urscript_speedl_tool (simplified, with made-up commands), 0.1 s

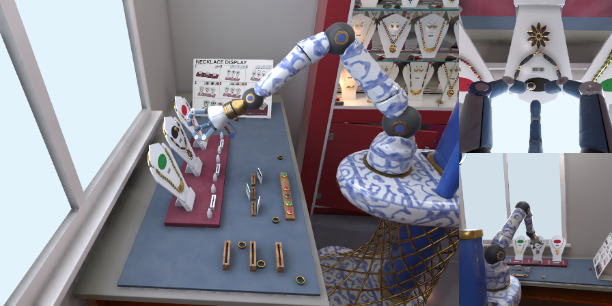R -142 533 970, -87 49 4, -29 -43 -85, 32, tips 0 -24 132, 20 12 133, -20 12 133. Base. Camera 1602, 0 55 84, 100 1 0

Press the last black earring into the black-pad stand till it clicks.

speedl(in_tool([0.203, -0.028, -0.123, 0.33, 0.54, -0.03]), a=5)
rq_move(197)
set_thumb([0.000, 0.000, 0.000])
set_index([0.000, 0.000, 0.000])
set_middle([0.000, 0.000, 0.000])
set_base([0.000, 0.000, 0.00])
